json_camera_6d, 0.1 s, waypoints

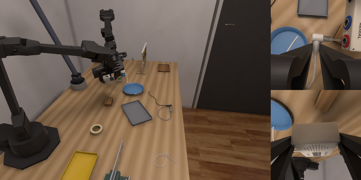R -138 -54 813, -12 47 87, -91 31 -29, 56. L -104 -109 906, 23 97 6, -91 24 -34, 8. Camera 558, -2 -83 -55
{"right": {"position": [-0.138, -0.054, 0.813], "rotation": [0.407, 0.824, -0.393, -0.906, 0.310, -0.288], "gripper": 0.056}, "left": {"position": [-0.104, -0.109, 0.906], "rotation": [0.346, -0.027, -0.938, -0.909, 0.238, -0.342], "gripper": 0.008}}

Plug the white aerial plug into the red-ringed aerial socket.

{"right": {"position": [-0.138, -0.054, 0.813], "rotation": [0.406, 0.825, -0.392, -0.907, 0.312, -0.283], "gripper": 0.046}, "left": {"position": [-0.111, -0.107, 0.905], "rotation": [0.332, -0.026, -0.943, -0.913, 0.242, -0.328], "gripper": 0.000}}
